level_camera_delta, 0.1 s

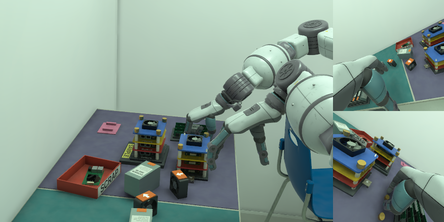R 149 674 1434, -5 100 0, -99 -5 12, 12, tips 21 35 153, 23 81 155, 9 54 93. L 215 516 1007, 0 100 0, 99 0 15, 119, tips 22 14 152, 30 -130 154, 6 -130 154. Camera 695, 2 36 93, 100 -5 0

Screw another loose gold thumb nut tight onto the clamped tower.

R500500500500500500496t501504500i500496500m500500500 L500500500
